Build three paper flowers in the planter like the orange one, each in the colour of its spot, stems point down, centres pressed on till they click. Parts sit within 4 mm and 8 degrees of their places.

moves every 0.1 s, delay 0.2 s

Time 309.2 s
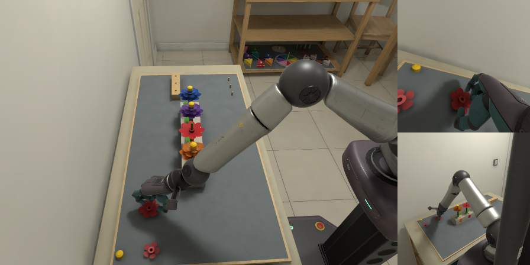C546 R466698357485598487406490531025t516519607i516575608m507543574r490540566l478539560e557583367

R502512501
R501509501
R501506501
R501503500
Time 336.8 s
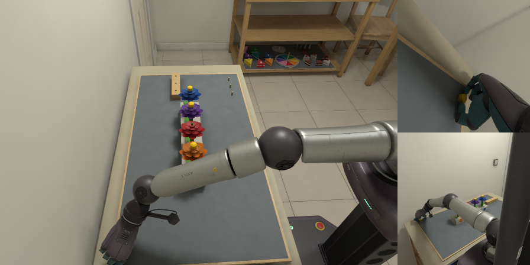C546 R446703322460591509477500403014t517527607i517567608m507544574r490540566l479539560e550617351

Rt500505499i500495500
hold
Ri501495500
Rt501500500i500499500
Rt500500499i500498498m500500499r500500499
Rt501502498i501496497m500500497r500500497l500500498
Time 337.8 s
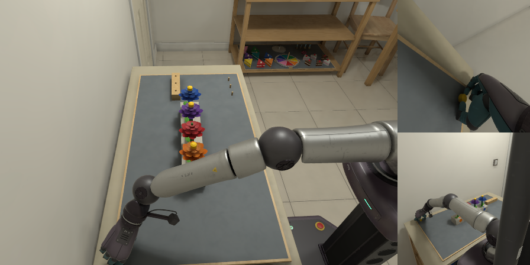C546 R446703322460591509477500403007t518531606i518562607m507544571r490540563l479539557e550617351

R502498501m500500497r500500497l500500498
R502497501i501493497m500500497r500501497l500500498
R501496501
R501493501m500500497r500501497l500501498
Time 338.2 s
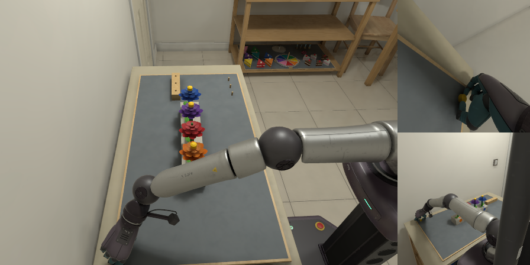C546 R446703322460591509477500403007t518531606i518562608m507544568r490540560l479540555e550617351

R502487502
R503477503
R505466508500502500500t500505498m500501498r500501499l500501499
R509457515500504500500
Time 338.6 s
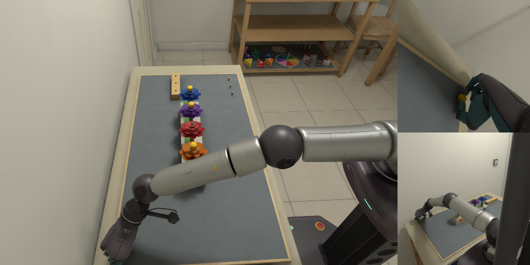C546 R446701322460591509477499403007t518531606i518562608m507544565r490541557l478541552e550615351

R514453524500507500500
R520453534500510500500r499501499e516438512
R523457542500513500500e520440516
R526462547500514500500e522445517
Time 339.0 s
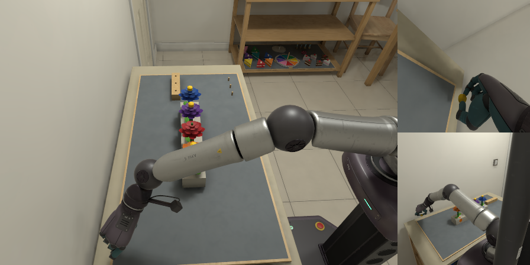C546 R449685328461591511471499404007t518531606i518562608m507545563r490542556l478542552e554593353

R527467548500515499500e523452516
R528471551501516499500
R529475552500516499500
R529478554500517500500
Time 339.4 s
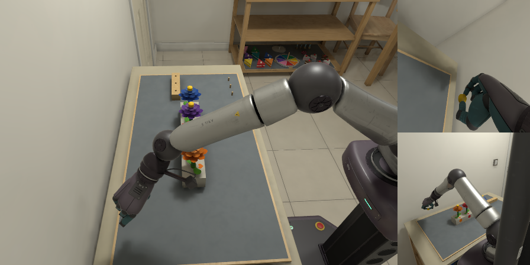C546 R458672345463591518455499411007t518531606i518562608m507545563r490542556l478542551e562573360

R530480555500517500500
R530482555501517500500
R530484555501517499500e523477513
R530485555500517499500e522480513
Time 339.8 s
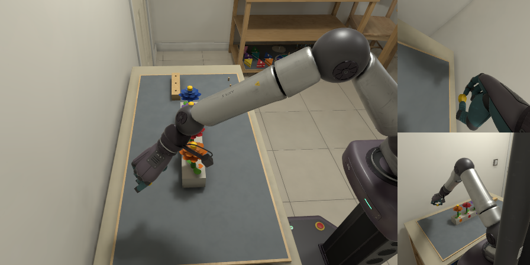C546 R468665362467591524439499421007t518531606i518562608m507545563r490542556l478542551e569564364

R530487555500517500500
R530488555500517500500
R530490556501517500500
R530491557500517500500
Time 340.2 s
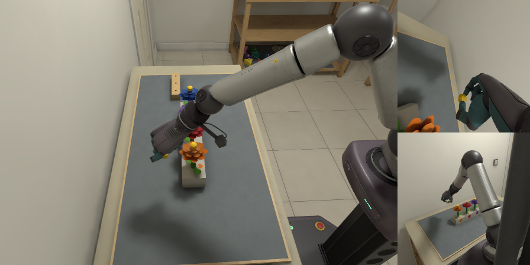C546 R478659383473591531423499436007t518531606i518562608m507545563r490542556l478542551e578556369

R529493554500517500500
R527494550500515499500
R523496541500513499500e508495507
R517497530500509500500
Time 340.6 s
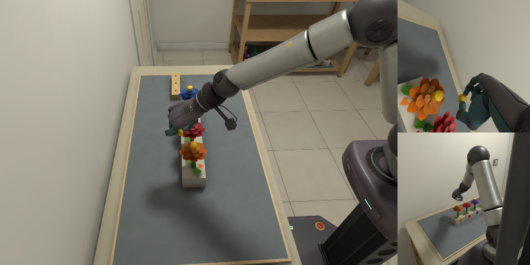C546 R490656406481591536410499456007t518531606i518562608m507545563r490542556l478542551e585551373

R512499521501507500500
R508500514
R505500509501503500500
R504500506500502500500
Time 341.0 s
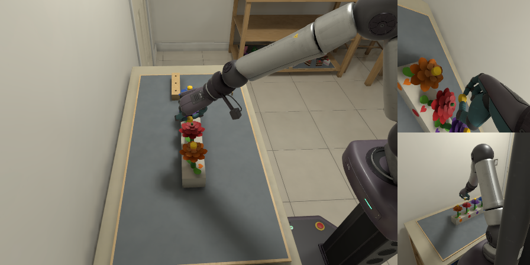C546 R496655416486591538406500466007t518531606i518562608m507545563r490542556l478542551e587550375

hold
R502499502
hold
hold
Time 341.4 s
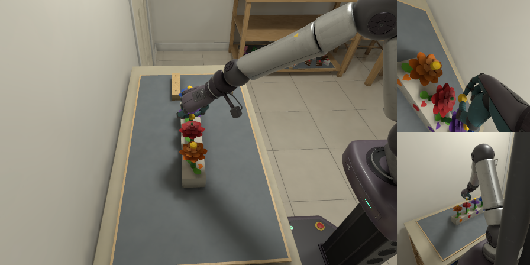C546 R497655419487591539405500468007t518531606i518562608m507545563r490542556l478542551e587550376

R501500500
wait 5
R501499499
hold
hold
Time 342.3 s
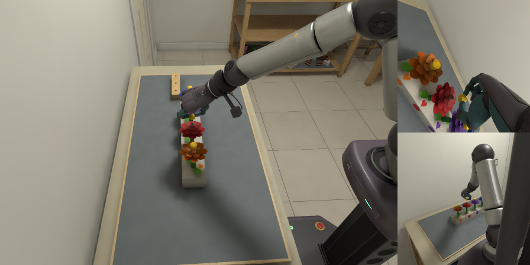C546 R497655419487591539405500468007t518531606i518562608m507545563r490542556l478542551e587550376

Rt499505498r500501500l500500499
hold
hold
R501503499
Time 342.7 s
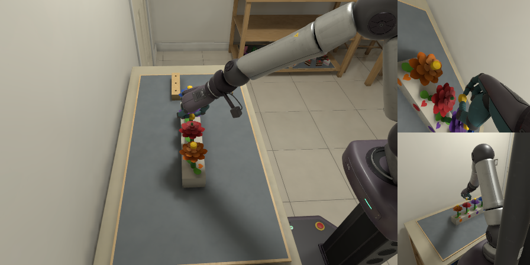C546 R497655419487591539405500468007t517531606i518562608m507545563r490543556l478542551e587550376

R501507499
R502509499
R502509499
R502507499
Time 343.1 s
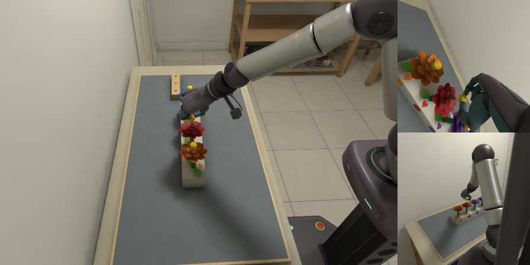C546 R497657418487591539405500468007t517531607i518562608m507545563r490543556l478542551e587550377

R502505500
R501503500
R501501500
hold
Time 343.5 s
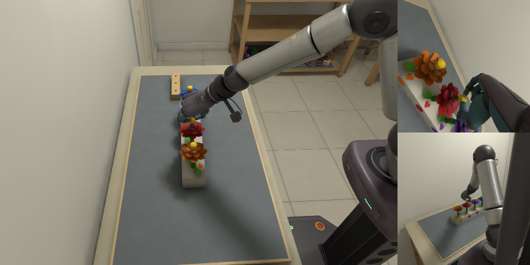C546 R498660418487591539405500468007t517531607i518562608m507545563r490543556l478542551e586551379

hold
R501500500
R502501500
R502503500
